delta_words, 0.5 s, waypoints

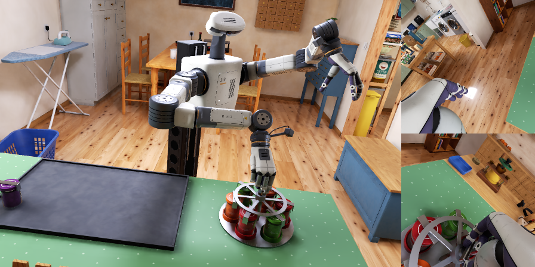R 255 554 814, 1 100 0, 9 0 -100, 8, tips 5 30 124, 17 61 126, 6 43 72, -9 41 64, -21 40 58. L 523 270 1041, 0 100 0, -75 0 66, 96, tips 15 12 123, 21 -106 124, 4 -106 125, -13 -107 122, -28 -104 102. Base. Camera 684, 4 42 91, 100 -9 0

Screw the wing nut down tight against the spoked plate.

R left 5 up 16 tipaway 1 ccw 27 tipleft 1 open 6t510495501i498508500m500500500r500500501l500500501 L left 1 tipaway 0 B500500500
